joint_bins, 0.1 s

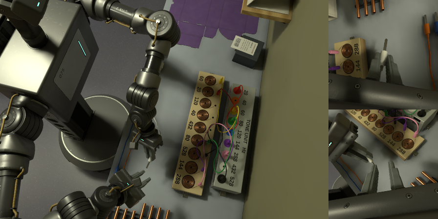R joints 106 74 -92 127 -55 10 95, 479 -302 212, 38 55 -75, 82 -57 0, 22. L joints 102 -12 -103 92 -49 -9 80, 473 -211 125, 23 -49 -84, -86 30 -41, 12. Torso joints 668. Base. Camera 572 -389 1138, -9 35 -93, 97 26 0

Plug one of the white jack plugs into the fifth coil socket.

128 128 128 128 128 128 128 51 136 129 123 128 126 130 115 0 128 128 128 128
